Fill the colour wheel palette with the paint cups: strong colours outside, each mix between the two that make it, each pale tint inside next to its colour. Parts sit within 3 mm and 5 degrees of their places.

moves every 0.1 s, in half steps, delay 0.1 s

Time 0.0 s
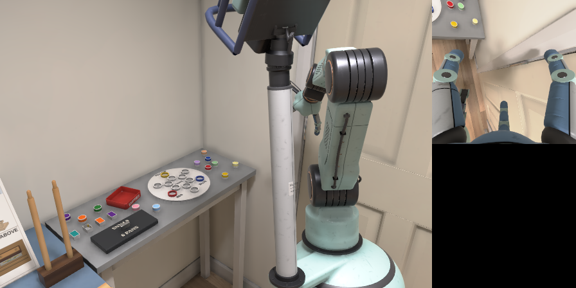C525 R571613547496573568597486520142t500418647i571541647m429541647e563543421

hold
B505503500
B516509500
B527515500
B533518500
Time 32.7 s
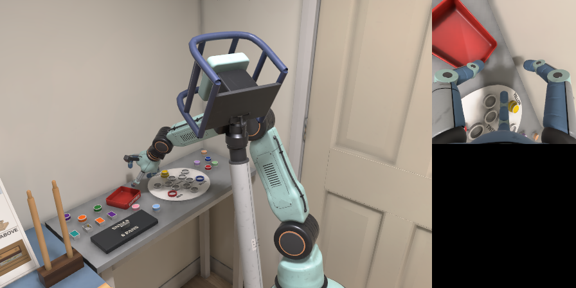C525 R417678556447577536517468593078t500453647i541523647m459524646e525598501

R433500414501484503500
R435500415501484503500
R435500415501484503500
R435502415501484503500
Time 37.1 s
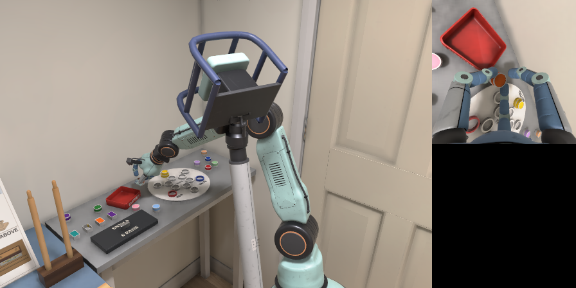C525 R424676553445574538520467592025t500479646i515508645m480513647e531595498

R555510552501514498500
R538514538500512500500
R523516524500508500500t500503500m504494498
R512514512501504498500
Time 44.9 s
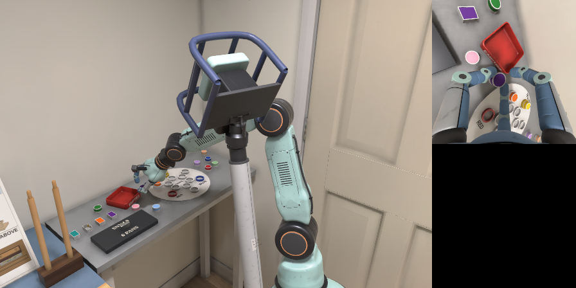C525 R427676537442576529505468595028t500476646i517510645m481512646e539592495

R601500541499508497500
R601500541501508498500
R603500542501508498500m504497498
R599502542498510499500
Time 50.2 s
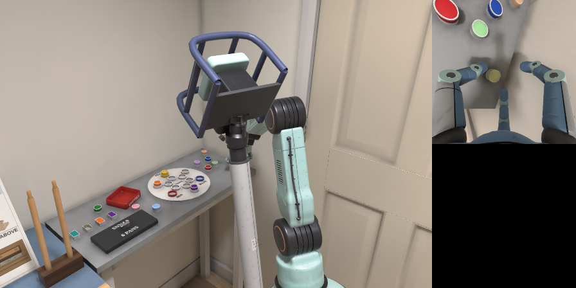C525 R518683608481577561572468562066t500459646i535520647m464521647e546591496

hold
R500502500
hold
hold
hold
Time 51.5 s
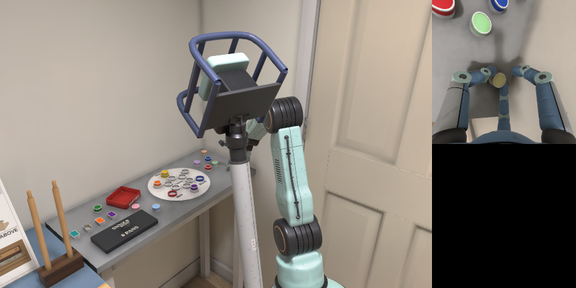C525 R518689609482577561572468562032t500476647i520511647m479513647e545592500

Rt500504499i496498499m505497498
R500498500
R500486500
R497472498m503496499
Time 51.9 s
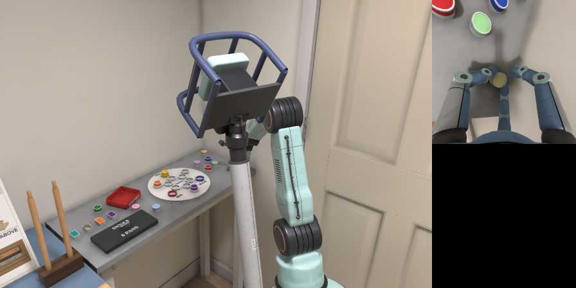C525 R518689609481577561572468562027t500477646i516509645m480513646e545592500

R484456492500496500500
R467448484500490500500
R443452474500486500500
R421468465500482500500
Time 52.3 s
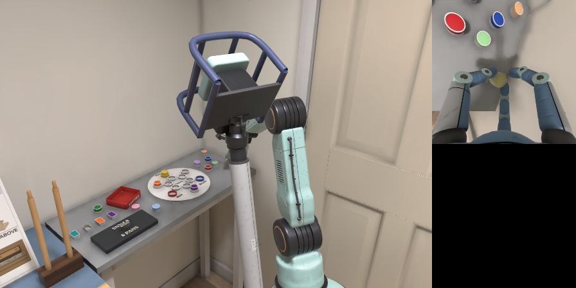C525 R513679607479577561569468565027t500477647i516509645m480513647e546591495

R408484459500480500500
R406494458500482500500
R405498460500482500500
R401500458500480500500m503495498
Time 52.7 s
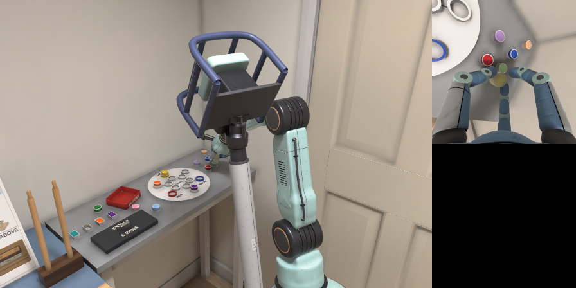C525 R493676598471577557560468573027t500477647i516509645m480513647e547590492

R401502458499480502500
R406502458499482502500
R406502458500482500500
R408500459500482500500
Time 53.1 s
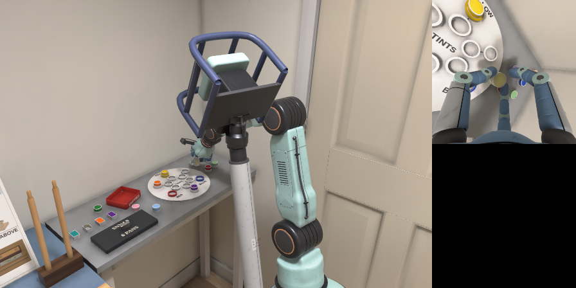C525 R472676589464577553549467581027t500477647i516509645m480512647e545591494

R409504458499480502500
R419508464499482502500
R437512473500484500500
R456516480500486500500
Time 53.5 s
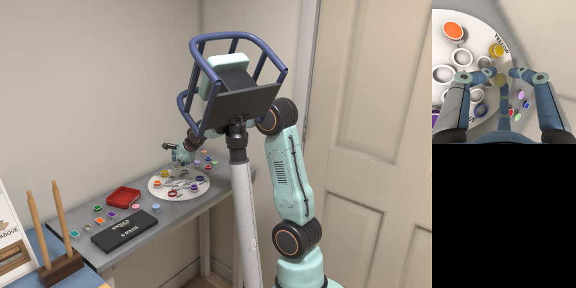C525 R453677581457577547538467587027t500477647i516509645m480512647e540593498

R474516489499490502500
R487514494499494502500
R497512498
R500508500
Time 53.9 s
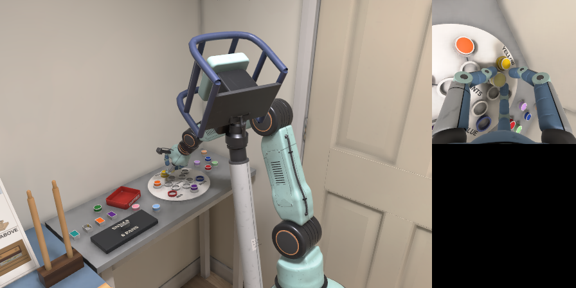C525 R448680578454577545533468589027t500477647i516509645m480512647e537594500

hold
Rm502495499
hold
hold
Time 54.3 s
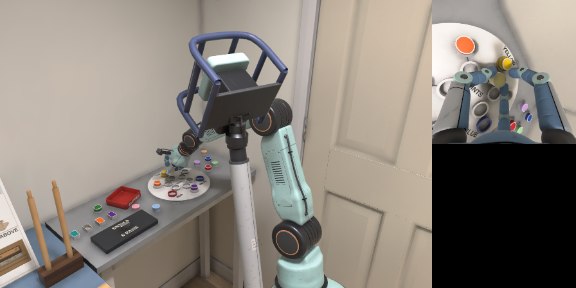C525 R448681578454577544532468589027t500477647i516509645m480512647e537594500

R500508500
R503516499
R503518499
R500518500
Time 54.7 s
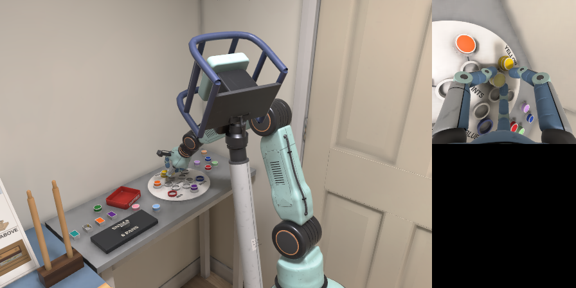C525 R449683578454577544532468589027t500477647i516509645m479511647e537594501

R499516502
R500514500
R500510500
R500506500
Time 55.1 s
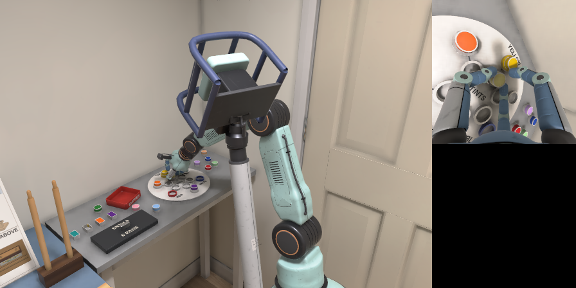C525 R449686578454577544532468589027t500477647i516509645m479512647e536595502

Rm504497498
hold
hold
R500502500t500502499m502498499
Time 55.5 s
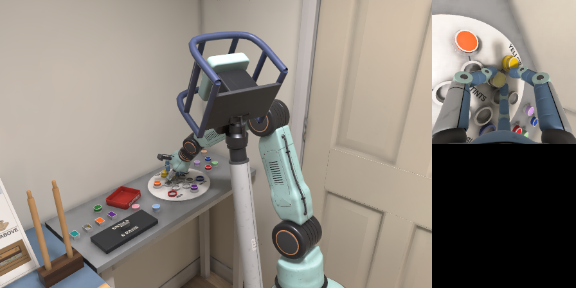C525 R449687578454577544532468589027t500477647i516509645m480512647e535595502

Rt500499500m499500500
Rt500498500i502501500m498501500
R500498500t500496500i504502500m495502500
R500496500t500490500i511506501m491504500
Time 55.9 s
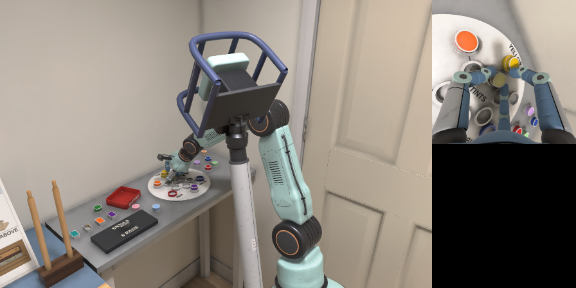C525 R449687578454577544532468589030t500476647i517510645m478513647e535595502

R500492500t500484500i517510501m486507500
R501478503i515509501m489506500
R505466510
R518464532500504500500
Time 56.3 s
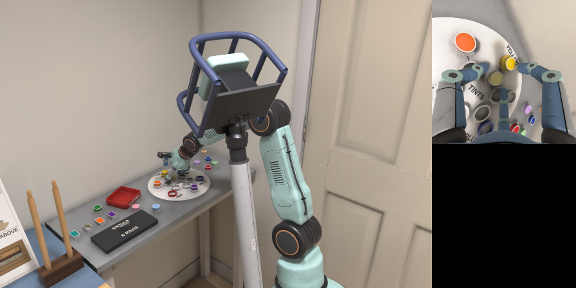C525 R449684579454577544532468589062t500460647i532519647m466519647e536595501

R532468555502508501500i502501500
R544478574502512501500
R549488584500514500500
R552496591500516500500
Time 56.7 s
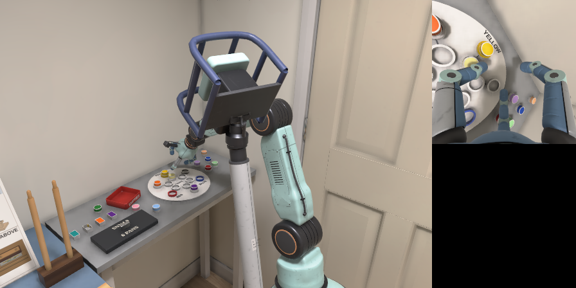C525 R455678589456577547537468587066t500459647i535520647m464520647e537595502

R550500590500516500500
R552500591501516498500
R550500590501516498500
R550500587502516501500
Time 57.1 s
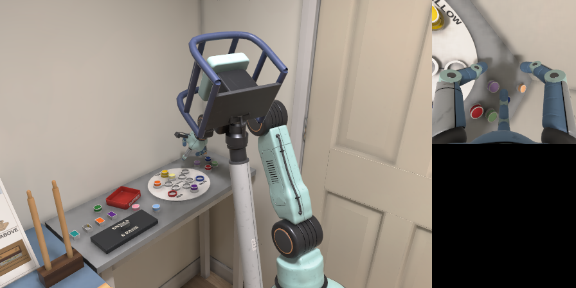C525 R466677609462577551547468582066t500459647i535520647m464520647e535598510

R550502587502516501500
R549506584503516499500
R543510576503516499500
R533514558500514500500
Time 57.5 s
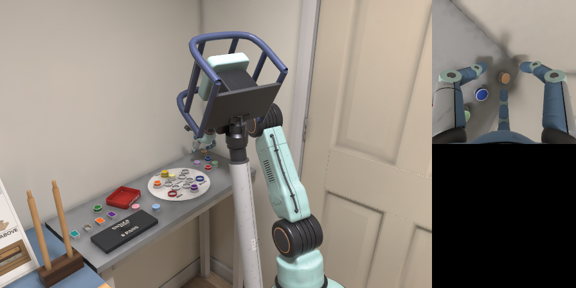C525 R478678630469577556557468575066t500459647i535520647m464520647e534604519

R522518537500512500500
R512518519
R506516509503504499500
R502514504
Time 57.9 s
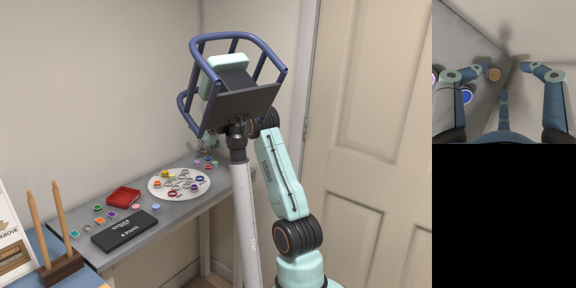C525 R482682638473577558562468571066t500459647i535520647m464520647e533608525

R500508500
hold
R500500500
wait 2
R495512504t500512500i490494500m511494500
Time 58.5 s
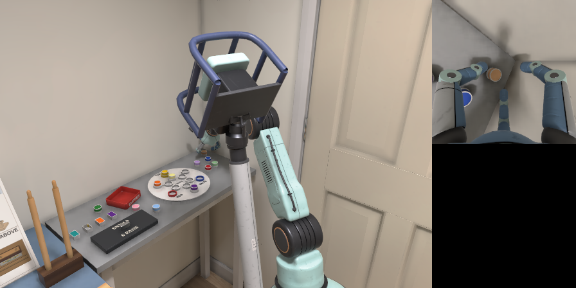C525 R483683638473576559563467571066t500459647i535520647m464520647e533608525

R492524509
R493526507t500512500i490494500m511494500
R496520502t500511500i490494500m511494500
Rt500504499i496498499m505498499
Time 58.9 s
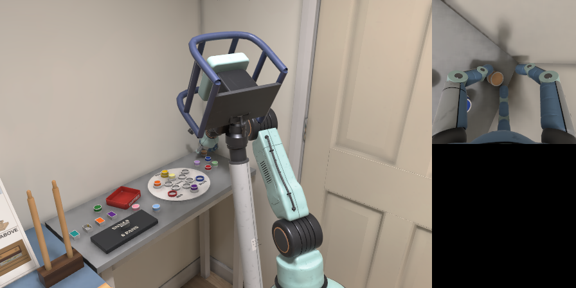C525 R482687639474576559563467571046t500470647i527516647m473516647e532610528

Rt500504500i497498500m504498500
R500500500t500503499i498499499m503498498
Rt500504499i496498499m505497498
Rt500504499
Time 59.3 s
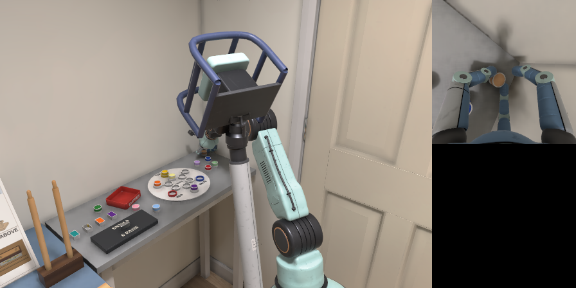C525 R481689639473576559563467571032t500476647i521512646m479513647e531611528

R500498500
R500486500m503496499
R498472496
R492454483500496500500
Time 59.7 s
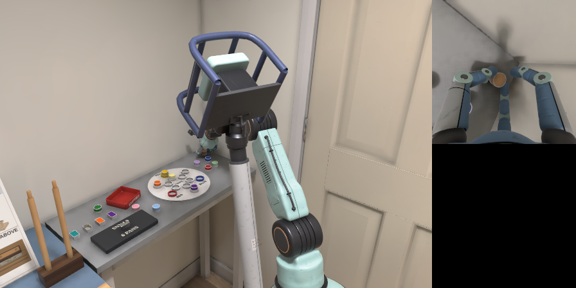C525 R481688639473576559563467571028t500478647i518510645m481513646e531610528

R483444463500494500500
R471454437500490500500
R460470416497488501500
R455486409497488501500
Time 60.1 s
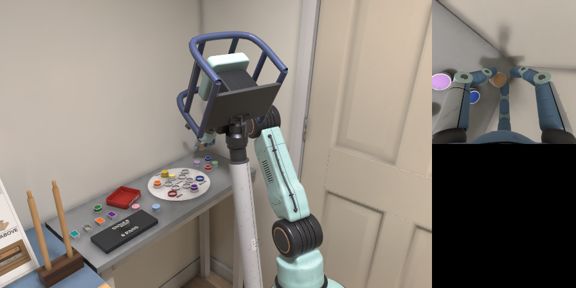C525 R477677631471576558559467573028t500477647i518510645m481513647e533605520

R455496406500488500500
R454500403500488500500
R454500403500488500500
R452500402497486501500
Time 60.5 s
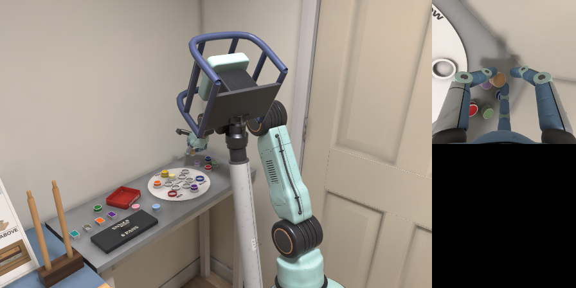C525 R468675611466576555553467578028t500477647i518510645m480513647e535598509

R452500402497486501500
R453498405500486500500
R453500408500488500500
R453504408497488501500
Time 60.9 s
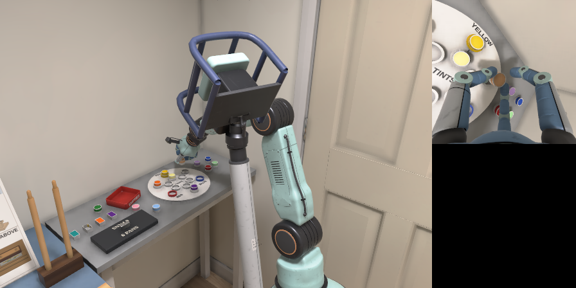C525 R457675590460576551545467583028t500477647i518510645m481513647e539594500

R458506413497488501500
R467512432500488500500
R477516450500490500500
R486516473497494501500
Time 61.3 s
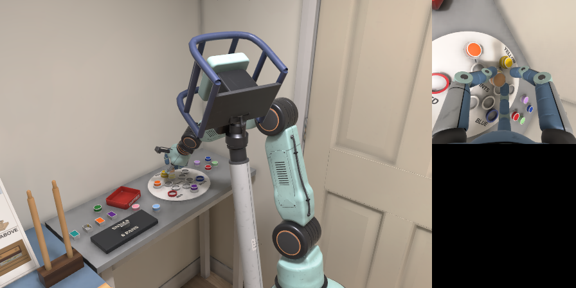C525 R448677571456576548537467587028t500477647i518510645m481513647e541592496

R494514487497496501500
R498514496
R498510499
R500504500
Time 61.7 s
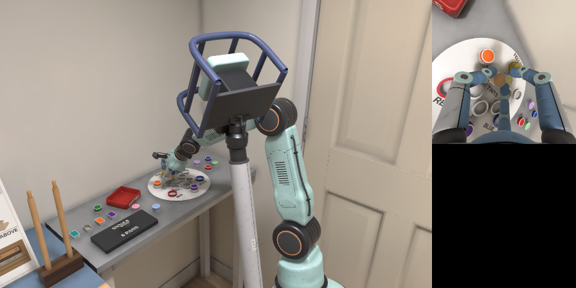C525 R446680567454577545535468588028t500477647i518510645m481513647e540592497

hold
hold
hold
R500506500
R500514500
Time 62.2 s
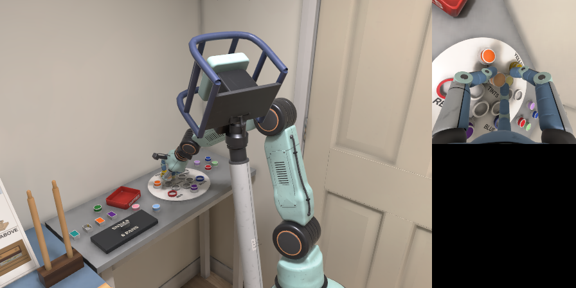C525 R446680567454577545535468588028t500477647i518510645m481513647e540592497

R500520500m502495499
R500520500
R500518500
R500514500
